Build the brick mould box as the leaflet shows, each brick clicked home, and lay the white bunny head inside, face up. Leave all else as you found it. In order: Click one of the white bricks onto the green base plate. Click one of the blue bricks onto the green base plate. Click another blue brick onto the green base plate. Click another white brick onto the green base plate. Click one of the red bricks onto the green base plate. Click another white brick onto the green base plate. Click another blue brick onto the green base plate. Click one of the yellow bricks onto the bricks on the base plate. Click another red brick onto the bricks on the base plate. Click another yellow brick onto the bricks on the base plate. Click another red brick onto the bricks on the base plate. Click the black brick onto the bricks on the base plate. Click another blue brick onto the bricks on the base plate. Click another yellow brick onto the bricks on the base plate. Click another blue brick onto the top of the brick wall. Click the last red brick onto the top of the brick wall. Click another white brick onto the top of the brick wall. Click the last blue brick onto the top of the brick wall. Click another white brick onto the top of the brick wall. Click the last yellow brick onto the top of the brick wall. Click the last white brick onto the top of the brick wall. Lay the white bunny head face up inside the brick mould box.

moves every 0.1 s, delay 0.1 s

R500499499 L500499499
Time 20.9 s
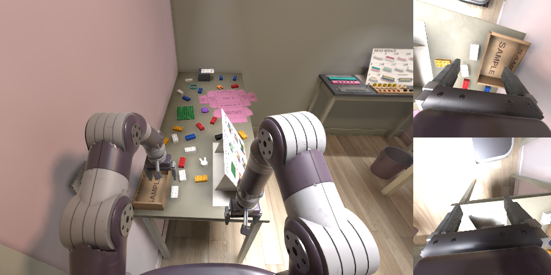C544 R531684328500600500400500498094e536559311 L452678372500600499400500499094e453568325 E499544

E491500
E468501
E435502
E402503
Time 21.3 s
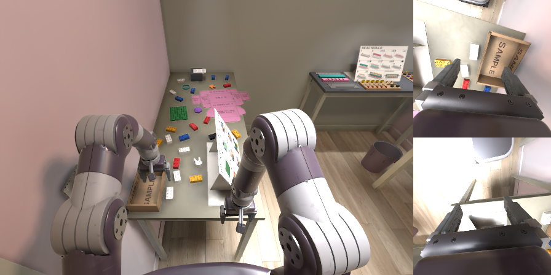C544 R524683330500600500400500491094e530559313 L442678368500600499400500491094e446568321 E495544

E377504
E364504
E366504
E383503
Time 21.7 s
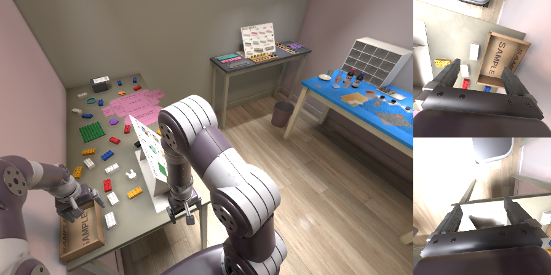C545 R472683330500600500418500442094e485558318 L382678321500600499418500443094e409568283 E465545

E413503
E449502
hold
hold
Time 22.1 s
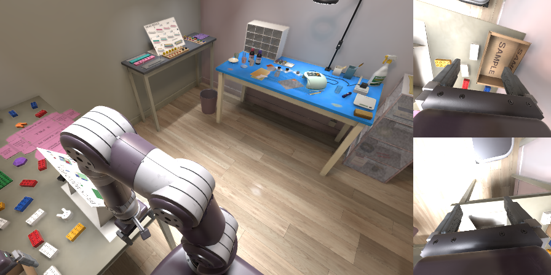C546 R439683313500600500445500416094e455558307 L358678273500600499444500417094e396568247 E443546

hold
hold
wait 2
L502496501501501501500
L503491503502502502500
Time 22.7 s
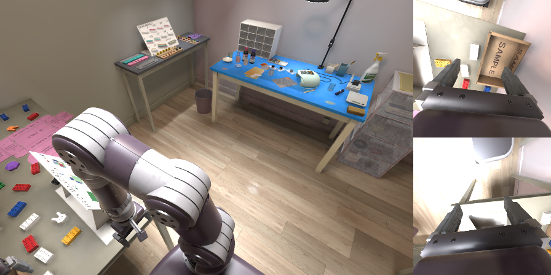C546 R438683313500600500446500416094e455558306 L358677272500600500445500417094e397567246 E443546

L504481508504504505500
L506472512507507508500
L508465515509509510500
L509461517510510510500
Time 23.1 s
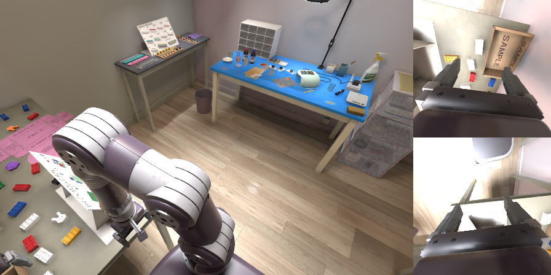C546 R438683313500600500446500416094e455558306 L359668276491599508438501421094e402561244 E443546

L510460517510510510500
L509460517509510510500
L508462516509509510500
L507467515508508509500
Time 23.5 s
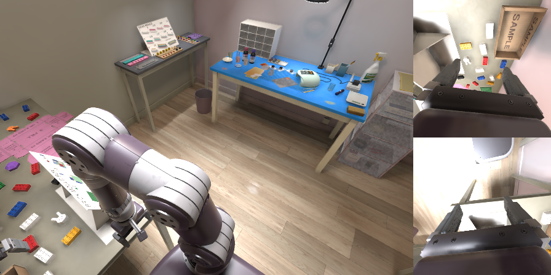C546 R438683313500600500446500416094e454558307 L363651284478595524427501432094e413550238 E443546

L506478510506506506500
L503488505503503502500
L501495502501501500500
L501498500
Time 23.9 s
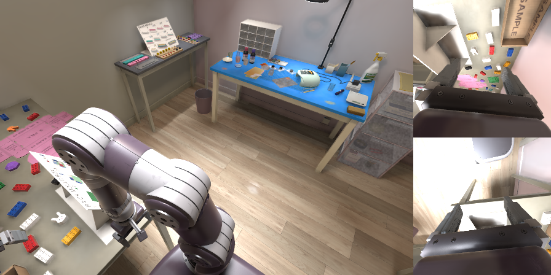C546 R438683313500600500446500416094e454558307 L364643288474591533422500437094e420545234 E443546

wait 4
L501499499
hold
L502499499
hold
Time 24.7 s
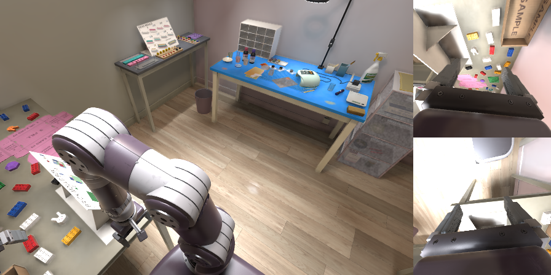C546 R438683313500600500446500416094e454558307 L365643287474591533422500437094e420545234 E443546

hold
hold
B500499501
B500496502
B499493505
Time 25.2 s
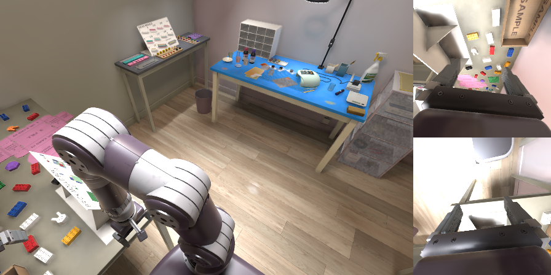C546 R438683313500600500446500416094e454558307 L365643287474591533422500437094e420545234 E443546

B499489508
B499484511
B499480514
B498477517
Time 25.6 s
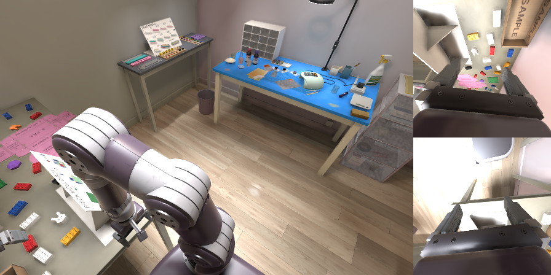C546 R438683313500600500446500416094e455558307 L365643288474591533422500437094e421545235 E443546

B498473519
B498469521
B498466524
B497462527
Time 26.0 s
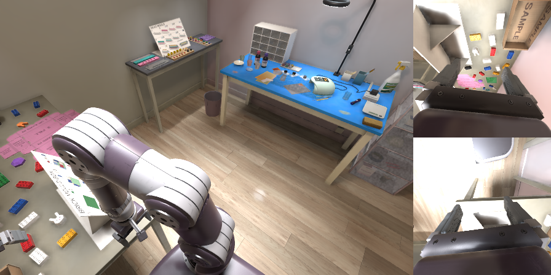C546 R438683313500600500446500416094e455558307 L365643288474591533422500437094e421545234 E443546

B497458529
B497455531
B497452534
B497449536
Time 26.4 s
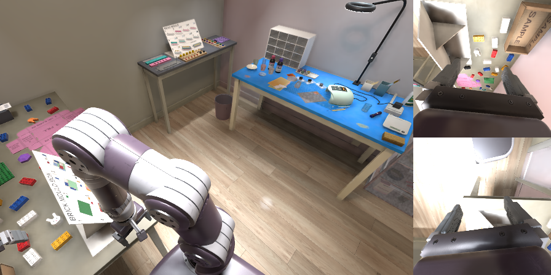C546 R438683313500600500446500416094e454558307 L365643288474591533422500437094e420545234 E443546

B497446538
B497444539
B497441541
B497439543
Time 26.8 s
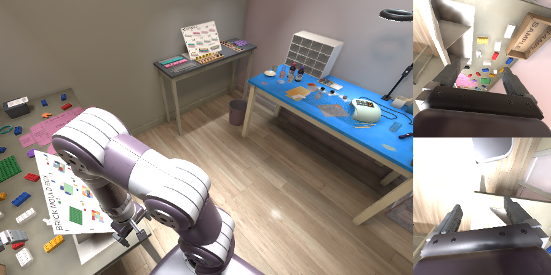C546 R438683313500600500446500416094e454558307 L365643288474591533422500437094e420545234 E443546

B497437545
B497434546
B497432547
B497431549
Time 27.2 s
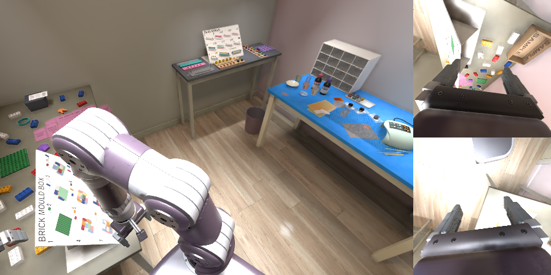C546 R438683313500600500446500416094e455558309 L365643288474591533422500437094e423545236 E443546

B497429550
B497428551
B497427551
B497426552
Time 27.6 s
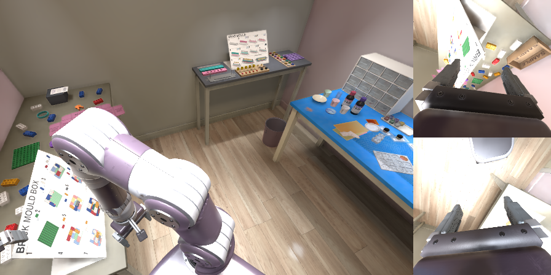C546 R438683313500600500446500416094e454558307 L365643288474591533422500437094e420545234 E443546

B497426552
B497426552
B497424553
B497425553
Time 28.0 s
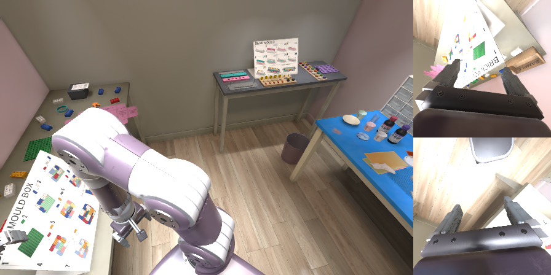C546 R438683313500600500446500416094e455558310 L365643288474591533422500437094e423545236 E443546

B497426552
B497426552
B497426552
B497427552
